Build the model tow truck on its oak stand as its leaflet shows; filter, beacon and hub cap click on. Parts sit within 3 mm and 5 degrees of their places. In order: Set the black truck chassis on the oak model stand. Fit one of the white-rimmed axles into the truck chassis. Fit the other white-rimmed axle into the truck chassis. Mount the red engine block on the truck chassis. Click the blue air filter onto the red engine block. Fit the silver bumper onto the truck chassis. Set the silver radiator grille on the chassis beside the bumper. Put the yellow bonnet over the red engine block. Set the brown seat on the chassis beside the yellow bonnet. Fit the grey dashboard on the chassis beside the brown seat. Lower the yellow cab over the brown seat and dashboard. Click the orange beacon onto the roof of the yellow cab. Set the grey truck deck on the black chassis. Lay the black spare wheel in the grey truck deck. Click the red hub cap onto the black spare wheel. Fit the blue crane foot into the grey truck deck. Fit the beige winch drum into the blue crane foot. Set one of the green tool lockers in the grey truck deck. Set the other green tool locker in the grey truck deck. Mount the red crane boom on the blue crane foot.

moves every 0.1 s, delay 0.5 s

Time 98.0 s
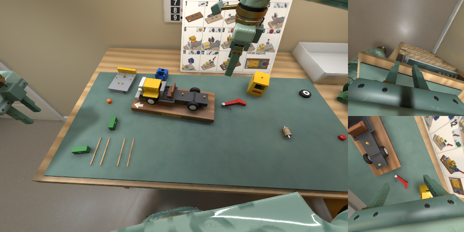C555 R548572352499600500533501594091e601520305 L390592313499600500495500600034e367532245 E490555

R526532504
R511530501
R502520500
R500509499
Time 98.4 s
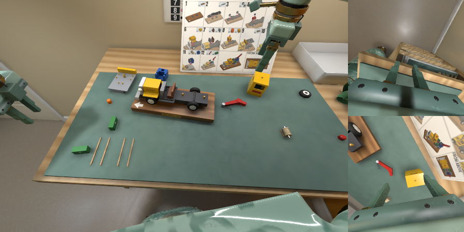C555 R574573357499600500541501591091e613521297 L390592313499600500495500600034e367532245 E490555

hold
R500500500
hold
R500509500
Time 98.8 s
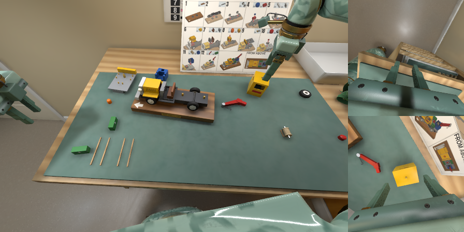C555 R583585359499600499543501590091e616527294 L390592313499600500495500600034e367532245 E490555

R500526500500499500500
R501534500
R500531500
R500520500500500500500
R500508499
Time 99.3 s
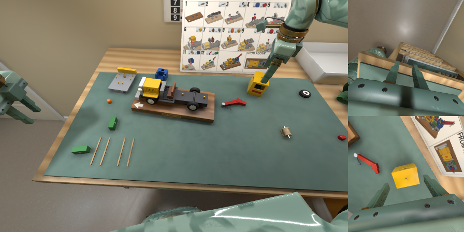C555 R583586359500600500543500590091e616528295 L390592313499600500495500600034e367532245 E490555

hold
hold
hold
R500499500500500500460
